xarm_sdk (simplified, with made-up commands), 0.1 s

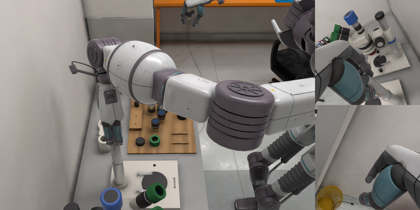R 441 -599 1053, 18 -3 -98, 97 -17 18, 15, tips 22 33 154, 23 83 155, 9 55 93. L 752 245 1152, 0 0 -100, 25 -97 0, 23, tips 22 -35 153, 33 -78 155, 9 -78 154. Base. Camera 618 868 1893, 0 -71 -70, -100 1 0
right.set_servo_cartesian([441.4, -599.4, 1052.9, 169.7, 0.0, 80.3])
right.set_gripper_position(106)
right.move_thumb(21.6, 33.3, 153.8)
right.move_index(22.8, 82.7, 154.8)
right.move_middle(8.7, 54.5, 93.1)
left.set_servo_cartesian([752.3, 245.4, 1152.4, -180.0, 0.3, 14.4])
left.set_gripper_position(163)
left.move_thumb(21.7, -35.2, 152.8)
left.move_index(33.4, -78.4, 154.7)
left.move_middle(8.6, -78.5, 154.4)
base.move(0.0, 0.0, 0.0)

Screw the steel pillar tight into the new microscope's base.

right.set_servo_cartesian([441.5, -600.1, 1053.0, 169.7, 0.0, 80.3])
right.set_gripper_position(107)
right.move_thumb(21.5, 33.3, 153.8)
right.move_index(22.6, 83.1, 154.6)
right.move_middle(8.7, 54.6, 93.2)
left.set_servo_cartesian([752.3, 244.2, 1152.7, -180.0, -0.2, -1.6])
left.set_gripper_position(55)
left.move_thumb(23.6, -53.2, 147.9)
left.move_index(32.0, -68.8, 151.5)
left.move_middle(8.7, -68.8, 151.4)
base.move(0.0, 0.1, 0.0)
